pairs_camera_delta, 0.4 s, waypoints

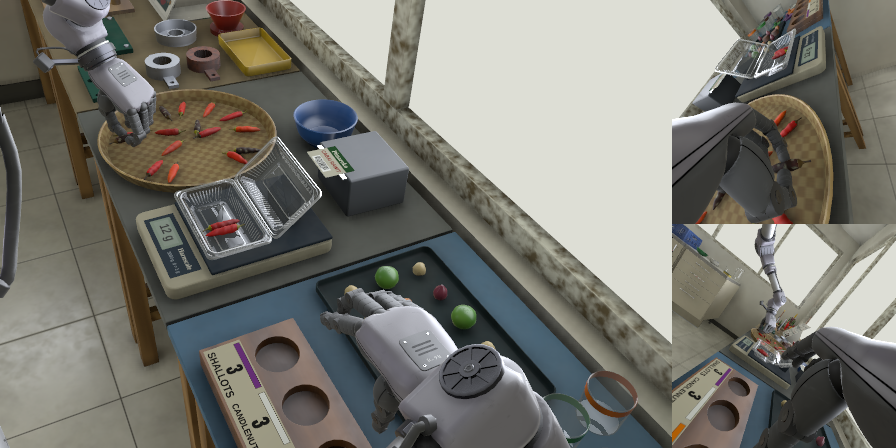R 23 147 669, -29 35 89, -37 -90 23, 96, tips 15 -12 123, 26 105 124, 5 106 125, -16 106 122, -40 102 103. L -364 -146 1150, -7 76 65, -86 -38 35, 0, tips 15 -34 108, 22 -55 109, 5 -44 69, -11 -40 61, -27 -38 55. Base. Camera 1432, 6 -76 -65

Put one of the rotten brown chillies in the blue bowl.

R: position x=+0 y=+0 z=+0 | L: position x=+7 y=-9 z=-6 rotation rx=+0.2 ry=-0.1 rz=-0.7 grip=-1 thumb thumb_x=+1 thumb_y=-4 thumb_z=-2 index index_x=+0 index_y=+4 index_z=-2 middle middle_x=+0 middle_y=-1 middle_z=-4 ring ring_x=+0 ring_y=-1 ring_z=-4 little little_x=+0 little_y=-1 little_z=-3 | base forward=+0 left=+0 turn_left=+0.0
